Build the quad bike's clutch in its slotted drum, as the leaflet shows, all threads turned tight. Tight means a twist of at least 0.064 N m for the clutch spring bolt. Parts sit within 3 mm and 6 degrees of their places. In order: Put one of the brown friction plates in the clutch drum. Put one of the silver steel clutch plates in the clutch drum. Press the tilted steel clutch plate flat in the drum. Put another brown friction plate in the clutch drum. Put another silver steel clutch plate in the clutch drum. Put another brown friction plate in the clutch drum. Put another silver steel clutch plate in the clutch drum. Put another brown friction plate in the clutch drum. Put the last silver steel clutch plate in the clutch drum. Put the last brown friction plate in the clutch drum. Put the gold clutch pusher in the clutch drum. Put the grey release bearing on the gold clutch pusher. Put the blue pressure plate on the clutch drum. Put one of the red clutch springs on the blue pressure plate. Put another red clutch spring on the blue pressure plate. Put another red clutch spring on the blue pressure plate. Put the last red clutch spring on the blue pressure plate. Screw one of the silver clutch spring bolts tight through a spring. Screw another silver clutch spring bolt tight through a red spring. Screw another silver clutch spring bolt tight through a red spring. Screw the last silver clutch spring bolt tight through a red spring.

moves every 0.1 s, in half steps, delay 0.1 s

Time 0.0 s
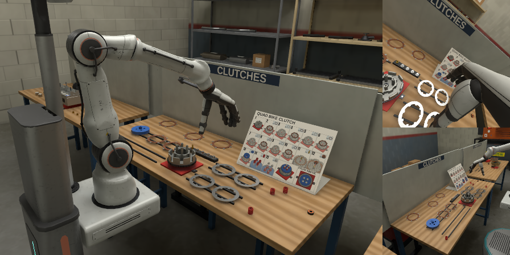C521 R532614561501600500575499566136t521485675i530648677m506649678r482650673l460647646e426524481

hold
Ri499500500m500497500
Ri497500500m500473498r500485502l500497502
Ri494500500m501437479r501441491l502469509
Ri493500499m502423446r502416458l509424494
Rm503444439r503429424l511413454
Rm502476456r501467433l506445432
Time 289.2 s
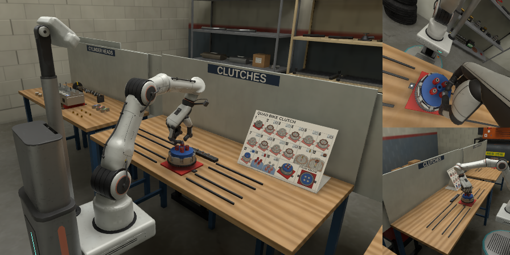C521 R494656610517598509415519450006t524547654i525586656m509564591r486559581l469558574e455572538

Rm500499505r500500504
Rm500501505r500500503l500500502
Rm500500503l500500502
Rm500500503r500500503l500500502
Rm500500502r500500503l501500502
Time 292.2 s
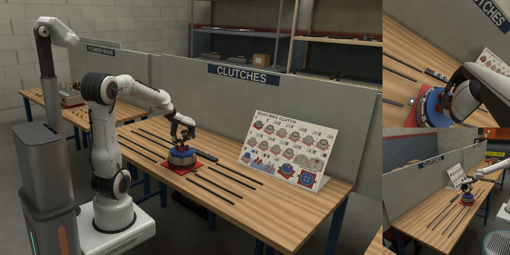C521 R495656608503600502582496557000t525552653i526580656m509562602r486557590l470556581e429558494

R500500497493582518500m500500496r500500496
R501500499494594523500m500500496r499501496l500501497
R501500499497598525500m500500496r499501496l500501497
R500500497500600520500
R499502499501602510500m500500496r500501496l500501497
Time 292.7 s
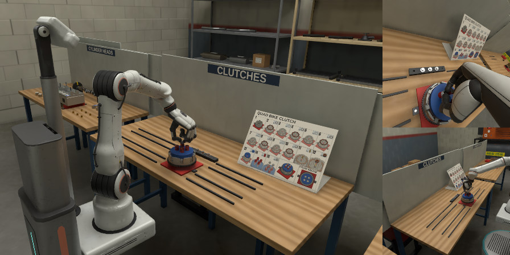C521 R494655608486599503598514490000t525552654i526580656m509562595r486558584l470558576e435559511

R497502500499604504500
R497500500499604501500m500501497r500502497l500501498
R499500501499604501500
R499502501499602501500t504526484m500502498r499502499
R500502503500604503500
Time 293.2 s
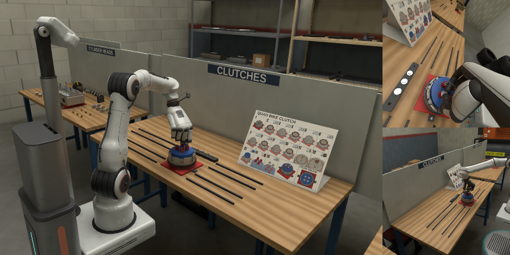C521 R493656608491598516554519418000t525552655i526580656m509562590r486559580l469559573e442565529

R500500503500604503500
R501500504501604501500
R503502503500604500500
R503502503501602501500
R503502503501596501500
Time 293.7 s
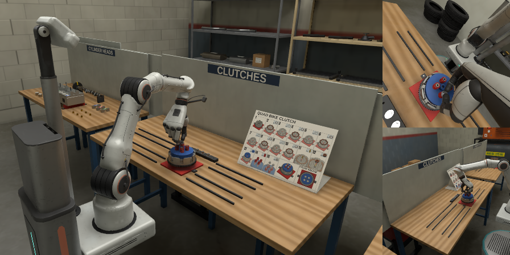C521 R493656609510598516453519414000t523552654i526580656m509564589r485560580l469559572e451571539

R501502501501570501500
R503502500501538501500t507522487i505479488r500501499
R504502499504516501500t503509496i501492496
Rt501500500i500501500r500499500
Rt501498500r500499500
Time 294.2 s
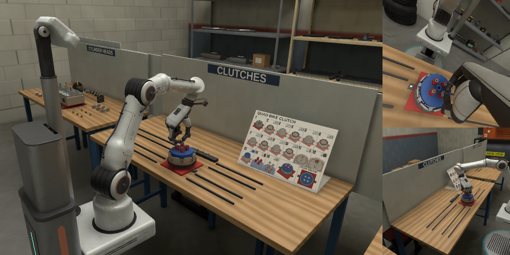C521 R494656609517598509415519450000t520552655i526580656m509564589r485561580l469559572e455571538

R503502497500500500500t501497500i500502500
Rt501496500i500503500
Rt500494500i499505500m500499502r500500501l500499501
Rt502495500i499506500m500499508r500499506l501498505
Rt503498500i499506501m500497511r500499505l500498504
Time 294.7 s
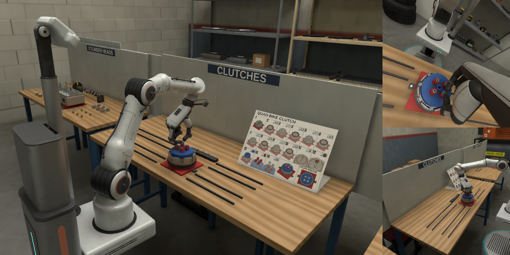C521 R494656609517598509415519451005t521548654i526584656m509564589r486560580l469559573e455571537

Rm500498511r500498510l501498508
Ri500499500m499500508l500499505
Rm499500503r500499507l501500504
Rm500501503l501500502
Rr500500502l501500502
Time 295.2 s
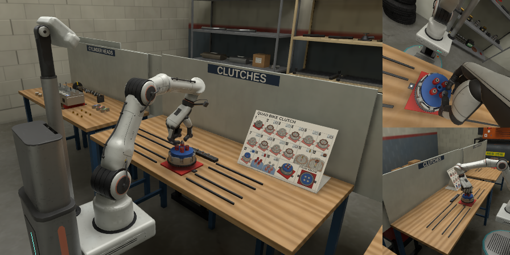C521 R494656609517598509415519451008t524546654i525588657m509561603r486557591l469556581e455571537

Rl500500502
Rl500500502
hold
Rl501499501
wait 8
R500494497500472500500
R499492496500444500500t500502500i500497500
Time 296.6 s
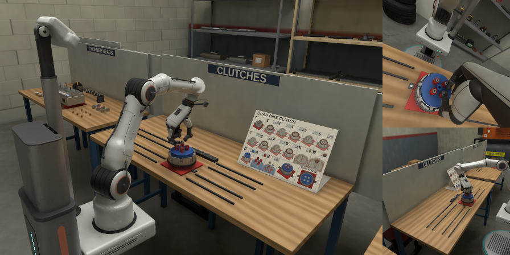C521 R494656609516598510416519449008t524546654i525588656m509562605r486557594l470555585e455571537

R499496496500434500500t501505500i501495500
R500500494500436500500
R500500494500454500500t500504500i500495500
R499498496499472499500i500495500
R500498497497490500500t500502500i501495500
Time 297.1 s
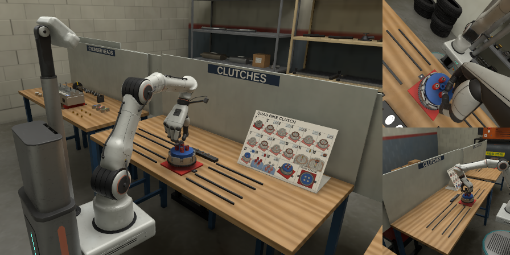C521 R494656609509598518453520414000t525551655i526582657m509562605r486557594l470555585e452571538

R499500499499502501500t500503500i500499500
R501502499500502500500t501503498i501495497
Rt502514493i503485491m500500497r500501497l500501497
R500502500500524500500t502514492i503483490m500499495r500500496l501500496
R500502500499554499500t502514493r500500496l501501496
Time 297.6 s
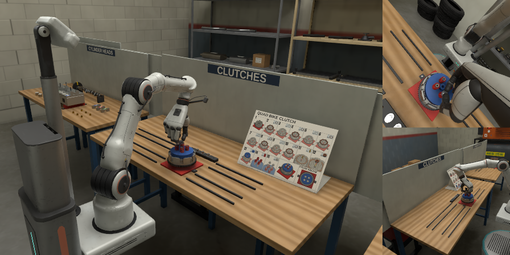C521 R493656609509598517453519414000t525553654i526581657m509562603r486558592l470556583e451571539

R500502500500564500500t502515493i503482490m500500495r500500496l501501496
R501502501500560500500t504516492m500500496r500500496
R501502501501544501500t505517492i504481490m500500496r500501496l500501497
R501504499503528500500t504513494i503486493m500500498
R501504499503514500500t502504498i501495498m500500501r500500501l500500501
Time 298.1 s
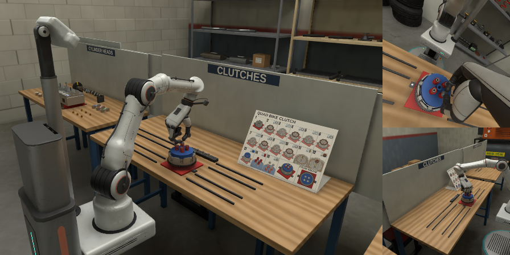C521 R494655610516598510418519446000t522552654i526581657m510561596r486558586l470557577e455572538

Rt500499500i500501500m500500502
Ri499502500m500500502r500500502
R503502497t500498500i499503500r500500501
Rt500497500i499503500
Rt501494500i499506500m500500502r500500501l501499501
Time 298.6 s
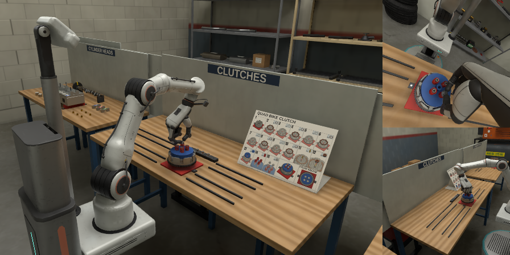C521 R494656610516598510416519450001t522550654i525583657m510562598r486557588l470557579e455571538

Rt501496500i499506500m500500503r500500503l500500502
Rt502498501i499505500l500499504
Ri500501500m499500503r500500503l500499503
Ri500499500m499500503r499500503l500500502
Rt501500500m499500503l501500502
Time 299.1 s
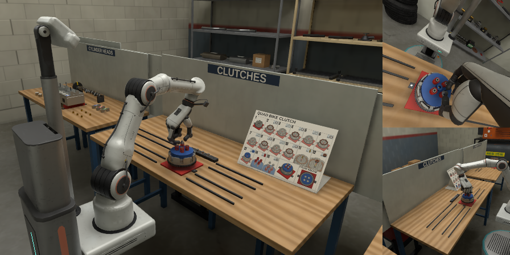C521 R494656610516598510416519450008t524546655i525589657m509561602r486557591l469556583e455571538

Rm500501503r500500502
Rr500500501
hold
R500498497500494500500m500500501
R499494496500462500500t500502499i500497499m500500499r500500499l500500499
R499492493500428500500t500501500i500498500m500500501r500500501l500499500
R499494493500412500500t501503499i501496499m500500499r500500499l500500499
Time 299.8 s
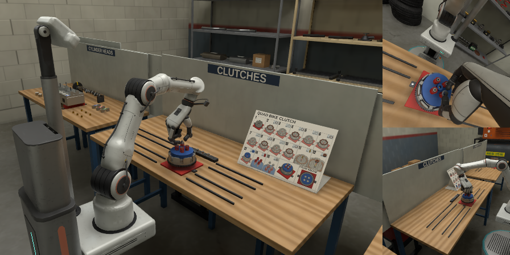C521 R494656610515598512423519440007t524546654i525588657m509562605r486557593l470556584e454572538

R500498494500408500500t500499500i500500501m500500501r500500501l500500501
R501500496499410499500i500501500
R503500494499410499500t500501501i500498500
R503500494499410499500t500504501i500495500
R500500494499414499500
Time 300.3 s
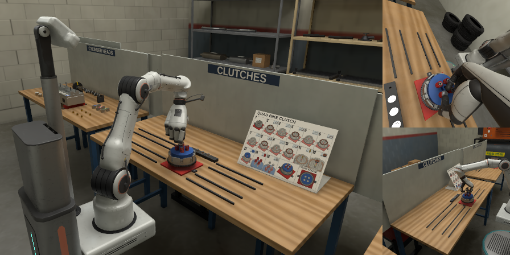C521 R494655609501598520495520402006t524547654i525587657m509562605r486557594l469556585e448569536

R500500497499438499500t500504500i501495500
R500498497499466499500t500499500i501494500
hold
R500500497501502499500t500503498i500496497r500500499l501500499
R500502497501502499500i500496497m500500498r500500497l501500498
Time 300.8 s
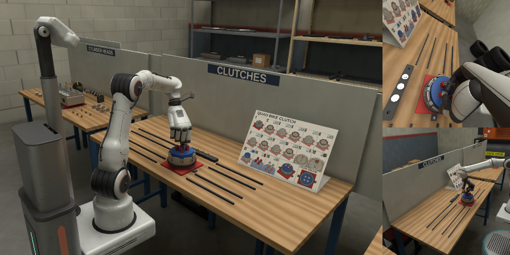C521 R493655608492598517541519411000t525550655i526581658m509562605r486557594l469556585e443565531

R499500499500502500500t500506498i501494497m500500496r500500496l501500497
R499500499500530500500i501494497l500501497
R497502500500562500500m500500497r500501497
R497502500500574500500t502504499i501495497
R499504501500570500500
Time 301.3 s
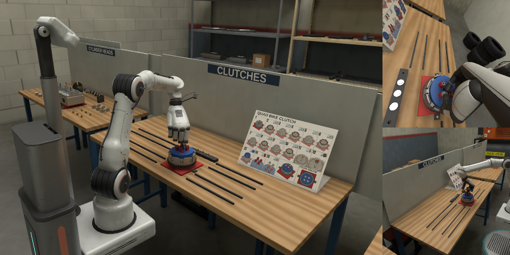C521 R493655609497598519518519404000t523551654i526581657m509562601r486557590l470556581e445567534

R499504501499550501500
R500504500500530503500t502503499i501496498
R500502500501514501500t500501500i500499500
R501502499501504501500t499499500i500501500
Rt499498500i500502500
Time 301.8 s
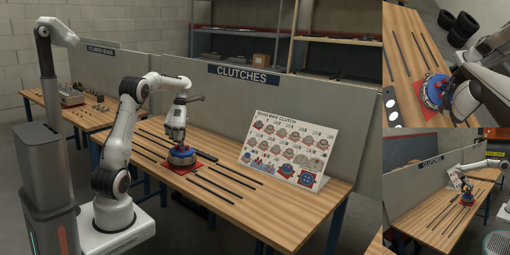C521 R493656609505598518479519404000t524551654i526581657m509562600r486558589l470557581e449570538

Rt499497500i499502500
Rt499497500i499503500
Rt500496500i499506500m500500501r500500501l500500501
Ri499507500m500500503r500500503l500499502
Rt501498501l500500502
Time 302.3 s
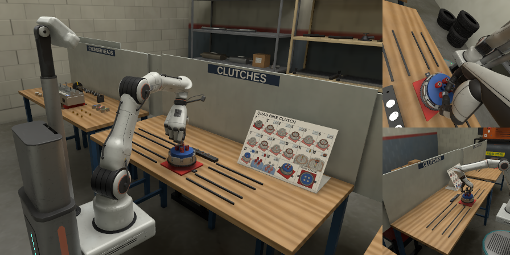C521 R494656609504598519478519404004t522548654i525584656m509562600r486558589l469557581e449570538

Ri500501500m500500503r500500503l501500502
Rt501500500i500499500m499500502r500499502l501500502
Rt501500500
Rm500500501l500499501
Ri500499500
hold
R500498497500502500500t500502500i500497500
R499498499500514500500t500505500i500495500
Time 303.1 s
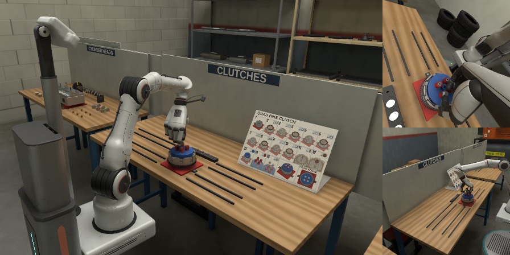C521 R494656609504598519478519404008t524545654i525588657m509561605r486557593l469555585e449570538

R499496499500524500500
R500496497500516500500i500495500
R500498497500512500500t500502500i500500499
R499500499500536500500t500502500i500501500
R500500500501564499500t500503500
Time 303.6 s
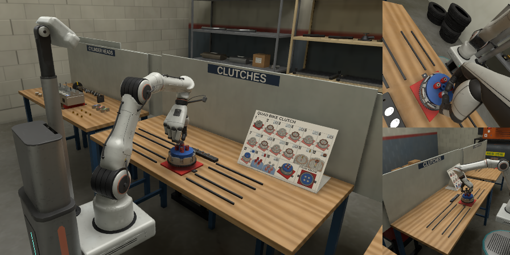C521 R494656609507598517465519408000t524550654i525583657m509561605r486557593l469555585e450571539

R500500500500574500500t501501499i501496499l501500499
R500500500501570501500m500500498r500500498l501500498
R499500499501550501500t501502498i500495498m500500497r500501497
R500498497503530500500t501502499i500497499m500500498r500501498
R500498497503512500500t500501500i500499500m500500501r500500501l500500501
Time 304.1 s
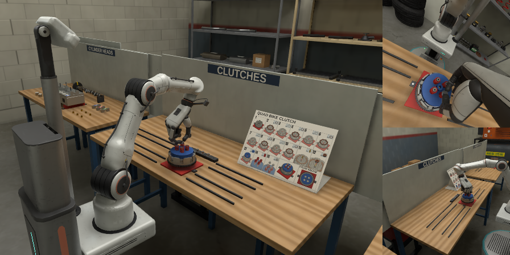C521 R494656610516598510420519443000t524551654i526582656m509562603r486557592l470555583e455572539

Rt500500501i500501500m500500502r500499502
Rt500499500i500502500m500500502
R500500497500500500500t500498500i500503500r500500501
Rt500497500i500504500
Rt500497500
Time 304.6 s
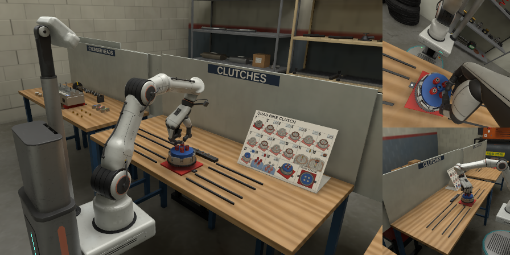C521 R494656609516598510417519447002t524549654i526584656m509562605r486557593l470555584e455571538

hold
hold
Ri499501500
hold
Rt501499500m499500501
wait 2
R500494494500460500500
R499492493501418501500
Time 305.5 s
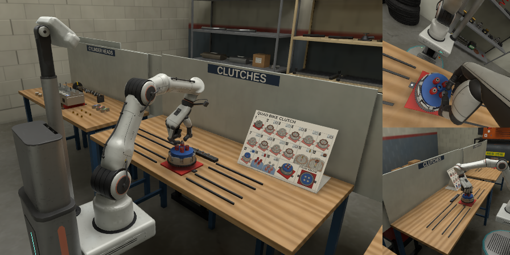C521 R494656609516598511419519444007t525546654i525588656m509561605r486557593l470555584e455572538

R499490493500400500500
R501490493499392499500
R501488493499388499500
R503490494499388499500
R503488494494388497500
